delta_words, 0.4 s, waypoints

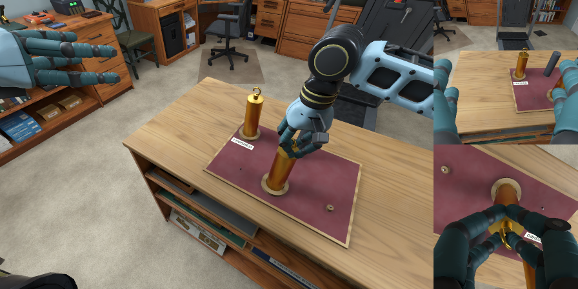R 184 349 305, 0 100 0, -99 0 12, 0, tips 19 -6 130, 19 7 130, -19 7 130, -19 -9 130. L -210 141 321, 62 29 73, 77 -7 -63, 112, tips 19 66 131, 19 -66 131, -19 -66 131, -19 66 131. Camera 562, 0 74 67, 100 0 0

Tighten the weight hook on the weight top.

R left 15 away 11 cw 58t500503499i500496498m500498499r500501500 L right 0 tipaway 0
